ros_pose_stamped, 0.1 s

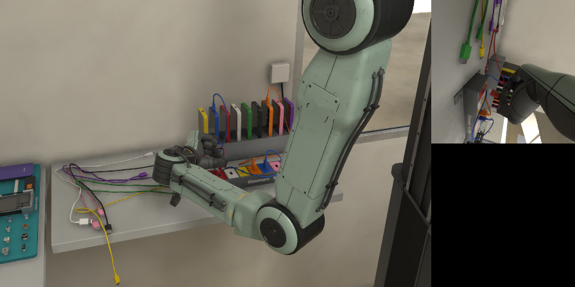R 238 -510 939, -83 -41 -36, 41 -91 9, 0, tips 23 48 129, 26 62 131, 9 54 75, -14 52 67. Camera 285 672 1612, -2 -88 -47, -100 2 -1
pose: {position: {x: 0.2377, y: -0.5101, z: 0.9394}, orientation: {x: 0.812, y: 0.149, z: -0.542, w: 0.156}}
gripper: {position: 0.0000}
thumb: {thumb_x: 0.0229, thumb_y: 0.0481, thumb_z: 0.1295}
index: {index_x: 0.0257, index_y: 0.0623, index_z: 0.1314}
middle: {middle_x: 0.0085, middle_y: 0.0543, middle_z: 0.0748}
ring: {ring_x: -0.0138, ring_y: 0.0518, ring_z: 0.0665}

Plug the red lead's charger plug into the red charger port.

pose: {position: {x: 0.2397, y: -0.5085, z: 0.9365}, orientation: {x: 0.790, y: 0.166, z: -0.572, w: 0.149}}
thumb: {thumb_x: 0.0245, thumb_y: 0.0639, thumb_z: 0.1198}
index: {index_x: 0.0281, index_y: 0.0467, index_z: 0.1207}
middle: {middle_x: 0.0085, middle_y: 0.0543, middle_z: 0.0749}
ring: {ring_x: -0.0139, ring_y: 0.0516, ring_z: 0.0668}
